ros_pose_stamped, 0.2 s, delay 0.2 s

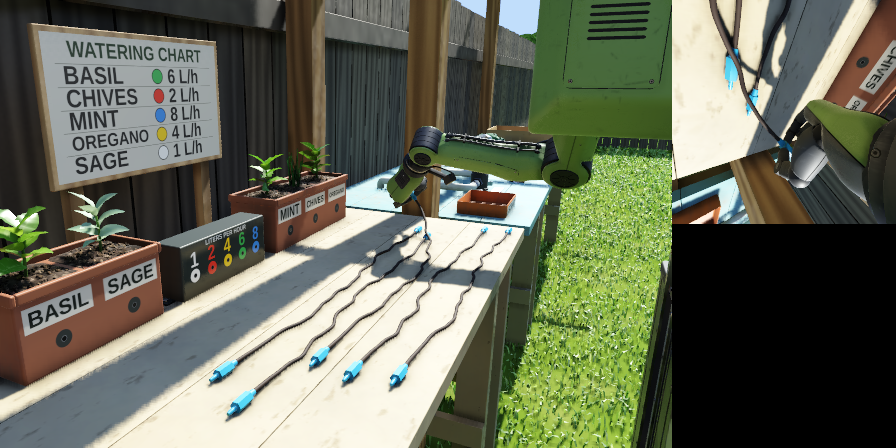R 454 -528 83, 3 -93 -36, 73 27 -63, 2, tips 18 35 106, 19 58 107, 7 45 63, -10 44 56. Base. Camera 50 750 370, 42 -87 -26, -90 -44 0
pose: {position: {x: 0.4544, y: -0.5282, z: 0.0828}, orientation: {x: 0.321, y: 0.761, z: -0.512, w: 0.237}}
gripper: {position: 0.0015}
thumb: {thumb_x: 0.0181, thumb_y: 0.0354, thumb_z: 0.1057}
index: {index_x: 0.0186, index_y: 0.0584, index_z: 0.1068}
middle: {middle_x: 0.0065, middle_y: 0.0455, middle_z: 0.0628}
ring: {ring_x: -0.0099, ring_y: 0.0436, ring_z: 0.0557}
base: {forward: 0.0000, left: 0.0000, turn_left: 0.000}

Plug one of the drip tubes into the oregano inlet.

pose: {position: {x: 0.4894, y: -0.5035, z: 0.0875}, orientation: {x: 0.180, y: 0.794, z: -0.542, w: 0.208}}
gripper: {position: 0.0000}
thumb: {thumb_x: 0.0191, thumb_y: 0.0495, thumb_z: 0.0977}
index: {index_x: 0.0214, index_y: 0.0454, index_z: 0.0998}
middle: {middle_x: 0.0065, middle_y: 0.0455, middle_z: 0.0618}
ring: {ring_x: -0.0099, ring_y: 0.0436, ring_z: 0.0549}
base: {forward: 0.0001, left: 0.0000, turn_left: 0.000}
